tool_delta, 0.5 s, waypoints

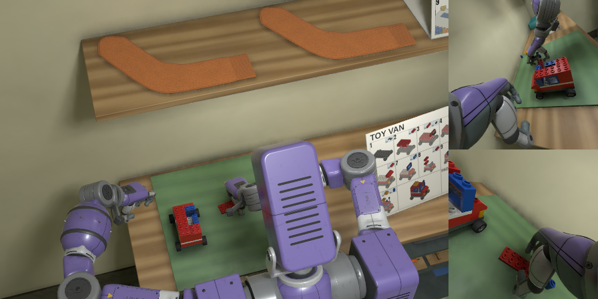R 33 1563 938, -1 100 2, -41 -2 91, 25, tips 16 19 106, 16 75 107, 6 43 74, -10 40 66. L -246 1469 853, 0 100 0, -70 0 -72, 25, tips 16 -19 107, 17 -75 107, 6 -43 74, -10 -40 65. Base. Camera 2361, 0 81 59, 100 0 0

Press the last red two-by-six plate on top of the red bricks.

R499500509501500501495t500505500i501495500m500500500r500500501 L500500500500500500501t500500500i500500501m500500499r500499499 B500500500
